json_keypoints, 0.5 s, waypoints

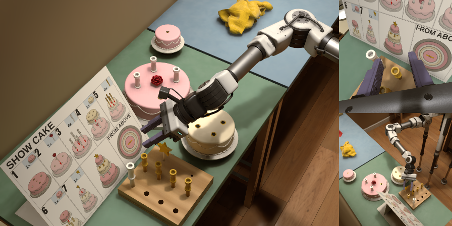R 607 582 180, 33 71 -62, 90 -43 -1, 42. Base. Camera -121 974 1199, 56 -36 -75, -55 -84 -1
{"arm": {"points": [567.1, 496.4, 254.4, 579.1, 595.1, 180.3, 635.1, 568.1, 179.7]}, "base": [0.0, 0.0, 0.000]}

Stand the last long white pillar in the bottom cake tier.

{"arm": {"points": [543.7, 545.2, 238.6, 541.5, 645.4, 165.7, 601.0, 627.2, 165.4]}, "base": [-0.2, 0.2, 0.000]}
